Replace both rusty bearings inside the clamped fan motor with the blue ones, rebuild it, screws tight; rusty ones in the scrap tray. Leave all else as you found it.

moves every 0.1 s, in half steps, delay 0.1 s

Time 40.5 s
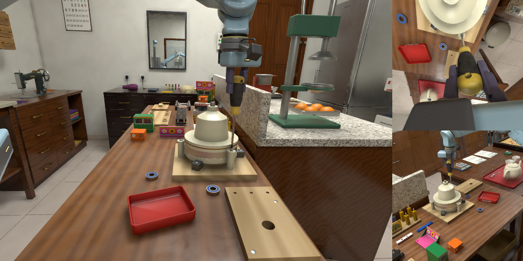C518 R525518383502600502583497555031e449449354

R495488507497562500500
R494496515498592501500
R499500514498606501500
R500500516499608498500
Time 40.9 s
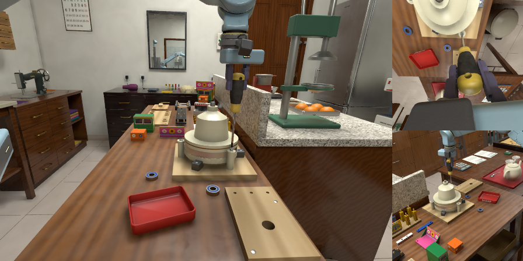C518 R524516385501600500599499512031e448449359

R501500514499608498500
R506500513500610500500
R510500512500610500500
R513500510498612501500
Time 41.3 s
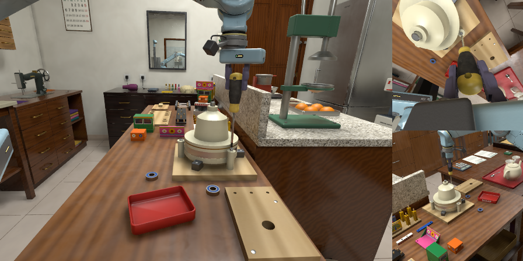C518 R525516387502600499584498445031e447450364

R515500509498612501500
R515502506499614498500
R514500501499612498500
R514498499500614500500
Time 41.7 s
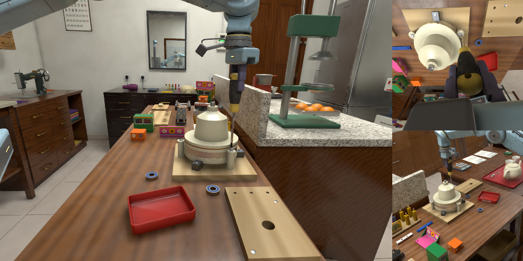C518 R528516389501600498515498401031e449457370

R516500495500614500500
R515500490500612500500
R512500490500614500500
R510502487500614500500
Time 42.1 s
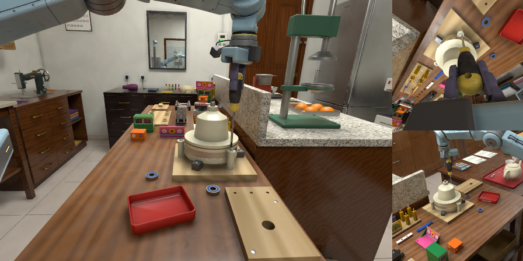C518 R531516388499600498428498431031e452464372

R506500485500614500500
R502498483500614500500
R500500484500612500500e497504515
R496500485500614500500
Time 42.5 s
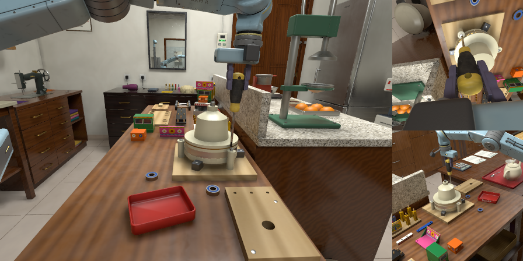C518 R532516385498600500400498498031e452466372

R493498485500614500500
R491498486500612500500
R490500490500606500500
R492500496500568500500
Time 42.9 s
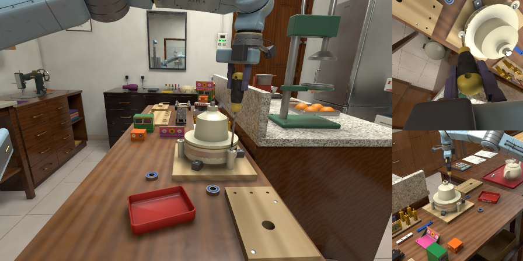C518 R531516382499600501440498580031e449465378

hold
hold
hold
R499508498500500500500
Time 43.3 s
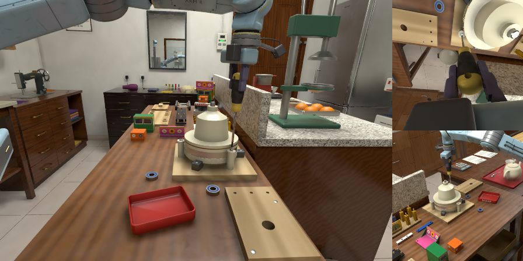C518 R530516381499600502457498590031e449465379

R500516497500492500500
R505516503500454500500
R509508508498412501500
R510506512498390501500
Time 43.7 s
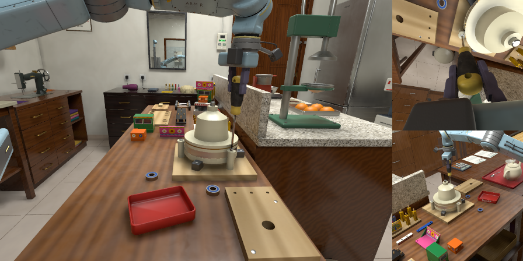C518 R531518382499600501437498578031e449465378

R507506512500388500500
R504506515500386500500
R500506516498384501500
R497508515500384503500
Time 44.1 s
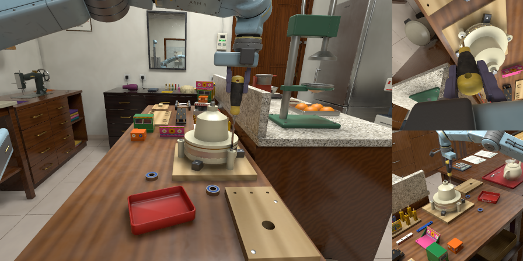C518 R532518385500600499400500495031e452465373

R493508513500386503500
R490508513500386503500
R488508510500384503500
R485508507498386504500
